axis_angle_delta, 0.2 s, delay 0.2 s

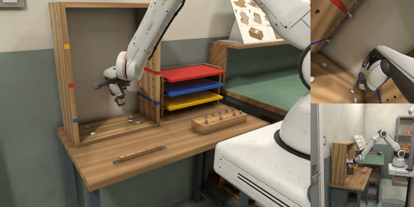R 766 171 128, 39 -22 -90, 92 -3 40, 11, tips 24 44 155, 25 90 157, 9 61 105, -14 57 94, -31 55 84. Base. Camera -181 561 480, 80 -49 -35, -52 -85 0

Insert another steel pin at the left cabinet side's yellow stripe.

position: -1.1 -3.4 -5.0; rotation: -0.52 0.82 -0.24 15.4; gripper: 1.1; thumb: 0.0 0.0 0.0; index: 0.0 -0.1 0.0; middle: 0.0 0.0 0.0; ring: 0.0 0.0 0.1; little: 0.1 0.0 0.0
base: 0.0 0.0 0.0
